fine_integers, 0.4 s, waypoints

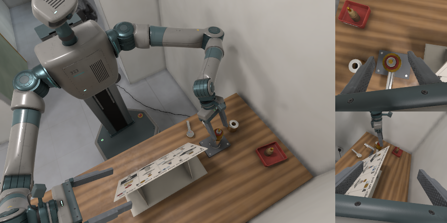R 694 -136 445, 12 87 -47, 96 2 28, 128. L 675 345 186, 45 8 -89, 17 -99 0, 77. Base. Camera 905 -41 1078, -45 25 -86, 59 81 -8
69357,-13557,44500,-14715,-17757,-11724,12800,67486,34535,18577,-30041,-2614,-7310,7721,0,0,0

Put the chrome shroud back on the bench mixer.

69324,-13656,44509,-14709,-17756,-11744,12800,66885,40161,24164,-29662,-3605,-7428,7721,5,-8,-2
